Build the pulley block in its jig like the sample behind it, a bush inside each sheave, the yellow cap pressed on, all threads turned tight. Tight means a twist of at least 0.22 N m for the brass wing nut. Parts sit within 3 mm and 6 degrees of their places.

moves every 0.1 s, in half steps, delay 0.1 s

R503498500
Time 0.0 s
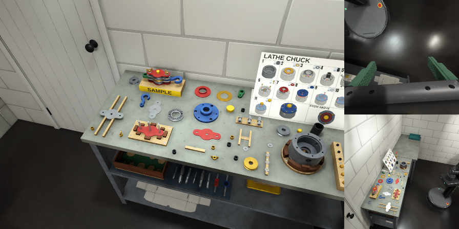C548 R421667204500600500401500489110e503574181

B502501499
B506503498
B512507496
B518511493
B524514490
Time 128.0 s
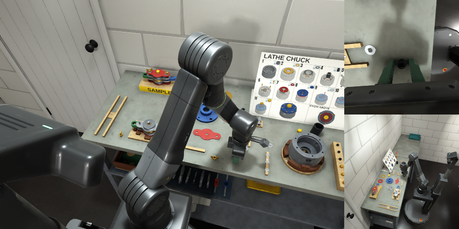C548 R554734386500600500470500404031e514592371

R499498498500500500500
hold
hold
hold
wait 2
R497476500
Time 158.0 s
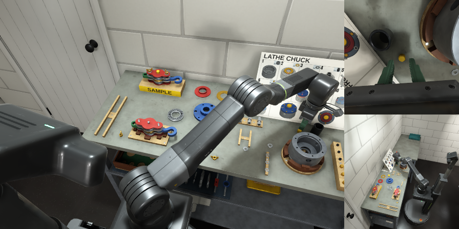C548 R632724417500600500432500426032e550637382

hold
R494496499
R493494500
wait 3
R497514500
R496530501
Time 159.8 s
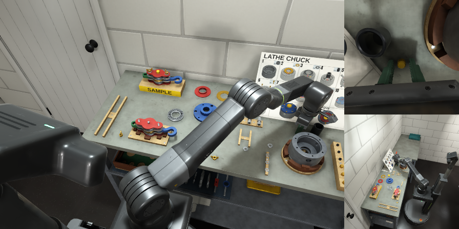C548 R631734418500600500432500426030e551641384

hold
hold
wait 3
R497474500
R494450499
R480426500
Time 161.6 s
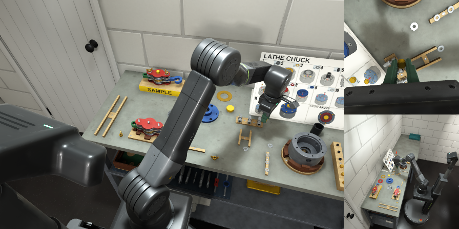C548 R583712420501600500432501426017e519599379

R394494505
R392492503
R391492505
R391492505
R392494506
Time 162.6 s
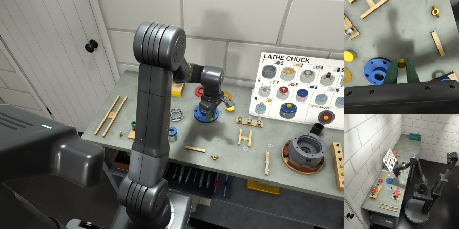C548 R524709422501600500432501426017e485582372

R394492505
R392494503
R392494503
R394494505
R394494505
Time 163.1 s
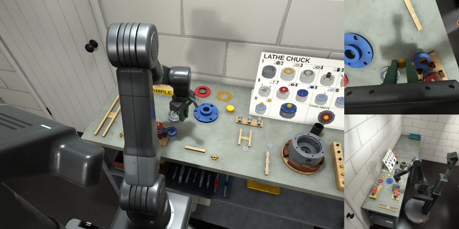C548 R495708424501600500432501426017e472579368

R394494505
R395494504
R398500504
R406506505
R428508504
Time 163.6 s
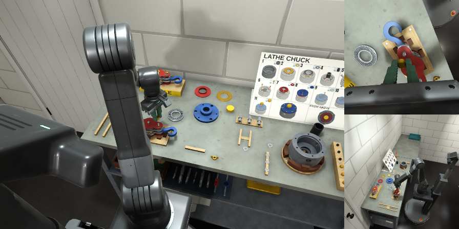C548 R464708425501600500432501426017e460578365

R454506502
R478504501
hold
hold
hold
hold
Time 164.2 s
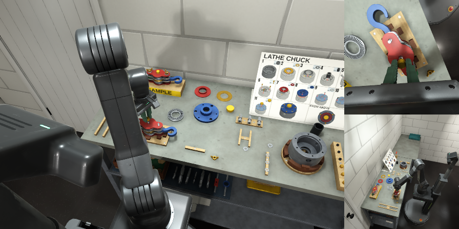C548 R460709425500600500432500426017e458579366

hold
R503500498
hold
R503500498
hold
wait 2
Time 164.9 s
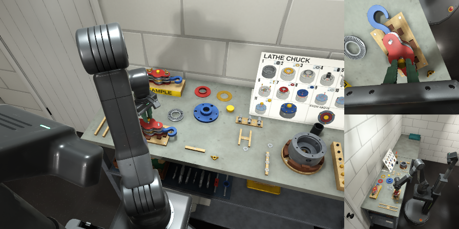C548 R461709425500600500432500426017e458579366

R500508500
R502516499
R502520499
R502518499
R500516500
R502514499
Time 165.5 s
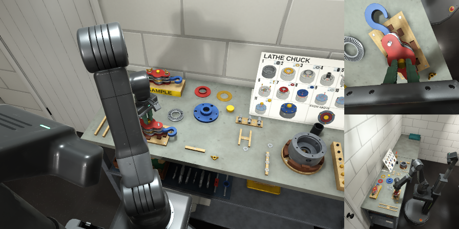C548 R461713425500600500432500426017e457580370

R500512497
R500514497
R500518497
R500522497
hold
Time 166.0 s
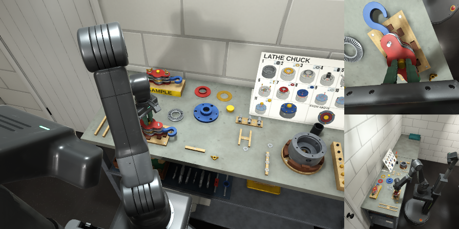C548 R461714425500600501433501426017e456581371

hold
hold
R502512499
R502506499
R502500499
R500494497
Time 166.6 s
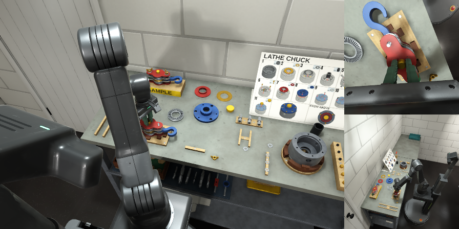C548 R461715425500600500433500426017e457581371

hold
hold
R502494499500500500511
hold
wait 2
R500496497
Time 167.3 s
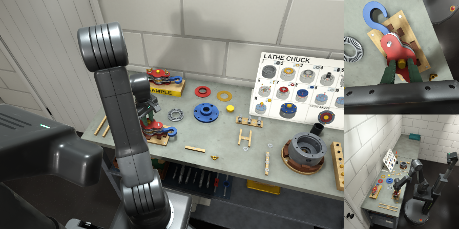C548 R461714425500600500432500426028e457581371

R500486497
R505474496
R528466491500494500500
R555468484500486500500
R580482477500480500500
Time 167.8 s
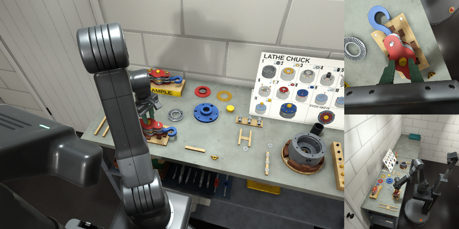C548 R465708424500600500435500424028e460578365

R594500472500478500503
R600508470500478500500
R601508471500476500500
R601508471500476500500
R601508471499476498500
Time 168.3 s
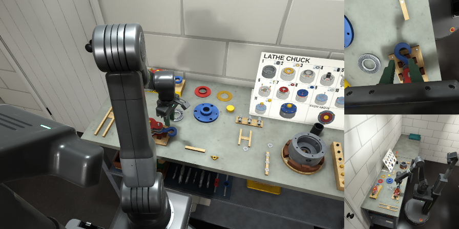C548 R491708417499600500453500412031e471577364

R601508471499476498500
R601508471500476497500
R601508471500476497500
R601508471499476498503
R601508471500476500500
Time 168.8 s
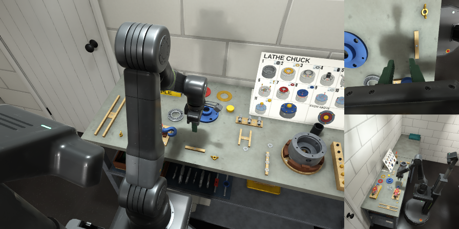C548 R521711409499600500476500403031e484579366

R600508473500476500504
R600508473500476497500
R598508471500476497505
R598510471499476498500
R597518472499478498500
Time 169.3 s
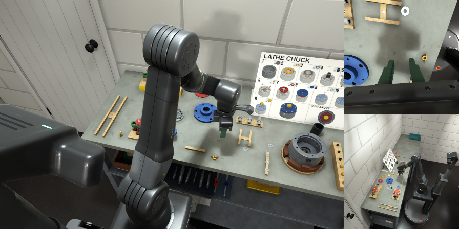C548 R546713403499600500496500400036e500584367

R589532475499480498500
R574540479500482500500
R551538484502488499500
R529528488500492497500
R511514494
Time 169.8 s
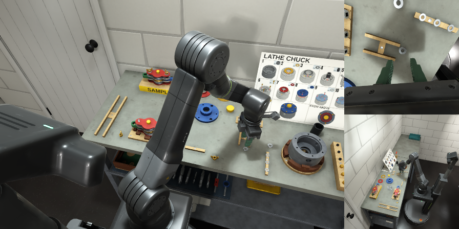C548 R566722398499600500512500401036e514592371

R502504499
hold
hold
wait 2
R494498499
hold
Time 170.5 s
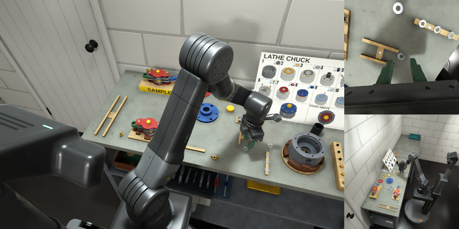C548 R567723397500600500513500401036e515593371

R494496499
hold
hold
hold
R499514498500494500495
R499528498500488500492
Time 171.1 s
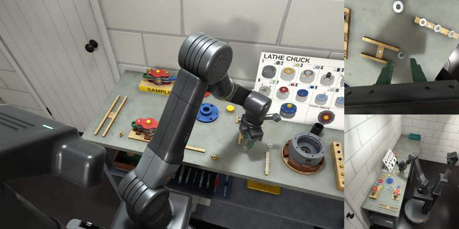C548 R567724397500600500515500401036e515593372

R496540498500488500500
R496544498500492500500
R497536500500496500500
R500522500502498499500
hold
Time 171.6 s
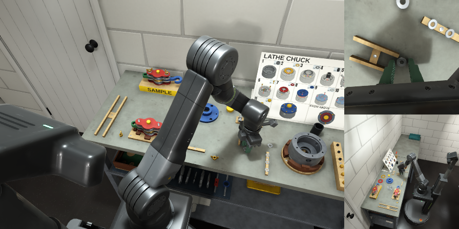C548 R567735397500600500522500402028e520598376

R496500498
hold
R497500500500500500484
R499498498
hold
hold
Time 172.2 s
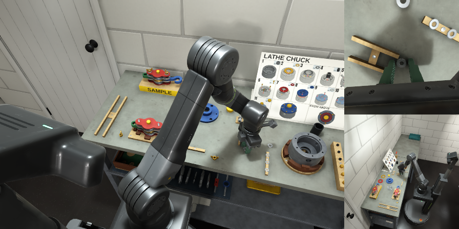C548 R567735397500600500522500402021e520599376

hold
hold
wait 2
R497476500
R496452501
R484428502
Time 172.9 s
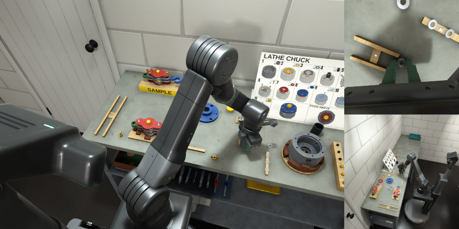C548 R566730398500600500522500402021e517596374

R468416507
R441426514500502500500
R417448520
R405468524500502500500
R399482526500502500500
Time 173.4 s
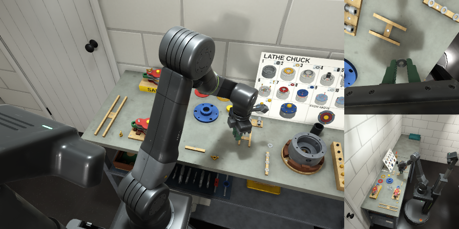C548 R549713402501600500520500402021e500584367

R396490525500504503500
R396490525
R398490527501502502500
R398490527500502500500
R396492525500504500500
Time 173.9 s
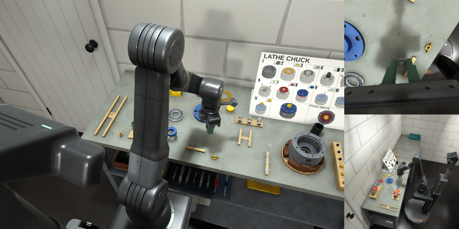C548 R518710410500600499518499402021e484579366

R398492524
R399490526501502502500
R398490527501502502500
R398492527501502502500
R399494526501502502500
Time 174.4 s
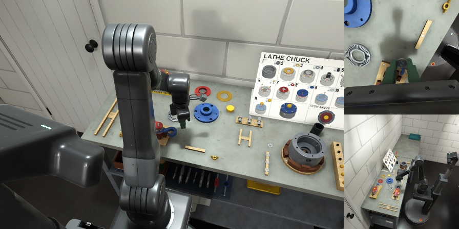C548 R493708416501600500515500401021e471577363

R404500525500504503500
R411504525
R432506519
R456506511
R479504506
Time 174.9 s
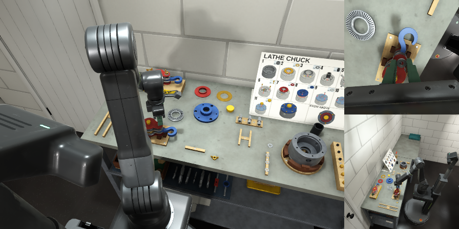C548 R472710422500600500514500401021e463578365

hold
hold
hold
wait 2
R503500498
hold
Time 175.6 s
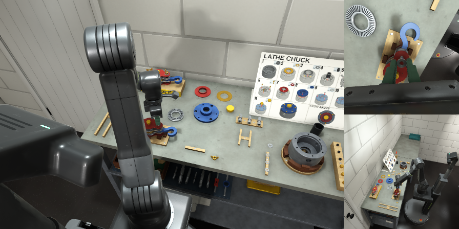C548 R472710422499600500514500401021e462578366

R502500499
hold
hold
R502506499
R502514499
R502518499
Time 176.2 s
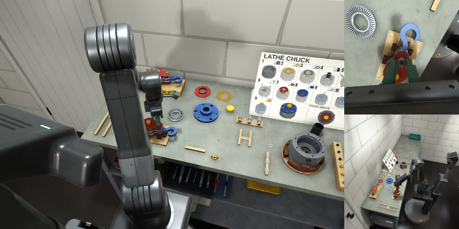C548 R472711422499600500514500401021e462579367

R502516499502502499500
R502514499
R502518499
hold
R502504499
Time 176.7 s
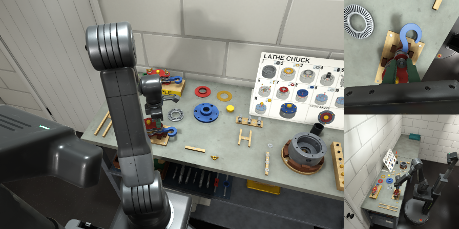C548 R472715422500600500513500401021e462580371

hold
hold
R502500499500500500511
hold
hold
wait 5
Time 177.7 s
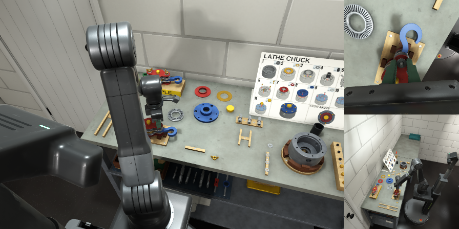C548 R472715422500600500513500401026e462580371

R502500499
hold
R500490497
R500476497
R516464495
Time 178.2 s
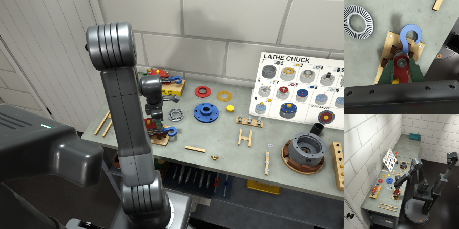C548 R472713422500600500513500401032e462579369

R546462491
R575472486
R594490482
R601504481
R603508480
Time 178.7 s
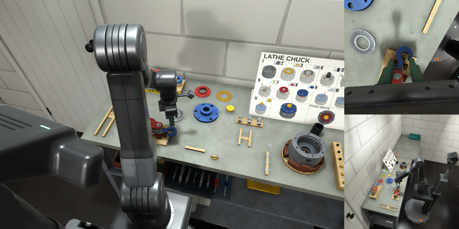C548 R495708418499600500513500401032e471577364

R604506479499500498503
R604506479
R604506479
R604506479
R604508479
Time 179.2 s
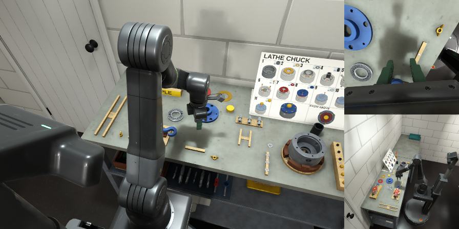C548 R524710413499600500513500401035e484580367

R604508479
R603506480
R603504480
R603506480
R603506480
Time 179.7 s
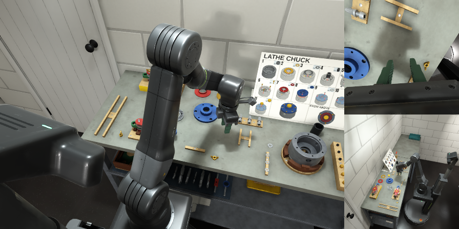C548 R550712408499600500513500401035e500585370

R602506479
R602506479
R602508479
R600510480
R594520482
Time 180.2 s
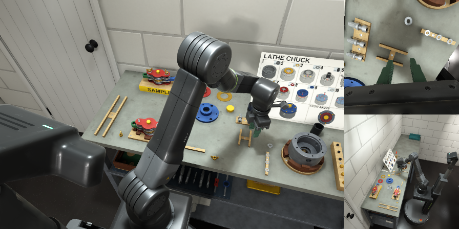C548 R579714403499600500513500401035e517594371

R585534483
R566540485
R542534489
R519520496
R506508498
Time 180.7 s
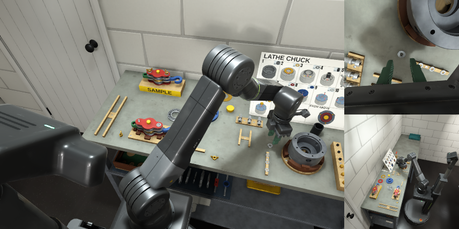C548 R595723400500600500513500401035e530604373

hold
hold
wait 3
R494496499
hold
hold
